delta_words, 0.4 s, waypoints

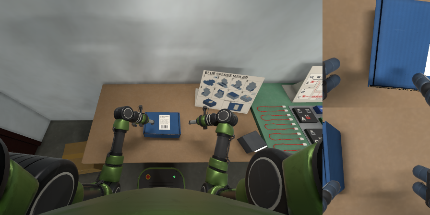R 239 775 329, 0 96 29, 100 0 0, 92, tips 0 -55 146, 12 54 147, -12 54 147. L -114 797 334, 0 98 18, 100 0 0, 92, tips 0 55 146, 12 -53 147, -12 -53 147. Base. Head 0 60. Camera 1771, 0 87 50, 100 0 0

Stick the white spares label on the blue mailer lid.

R right 0 tipaway 0t500500500i500500500m500500500 L left 94 up 17 near 4 tipaway 5 tipleft 1 open 1t500501500i500500500m500500500 B500500500
